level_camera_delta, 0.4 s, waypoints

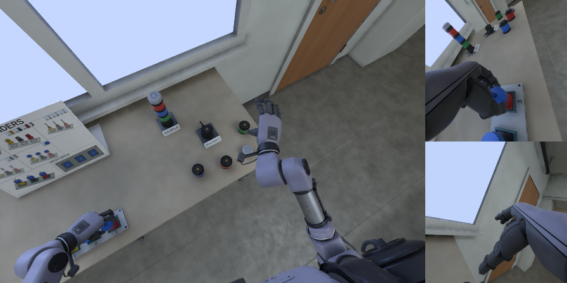R 150 561 313, -12 68 72, 24 -68 69, 96, tips 15 -12 123, 26 105 124, 5 106 125, -16 106 122, -40 102 103. L -414 774 -49, -1 100 0, -52 -1 -85, 36, tips 18 -20 124, 23 -72 125, 5 -72 125, -12 -42 56, -28 -39 51. Base. Camera 1685, 0 93 36, 100 0 0

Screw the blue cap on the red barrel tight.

R500499501 L500500500500517499486t497474493i499510497m500511497r500500500l500500500 B500500500
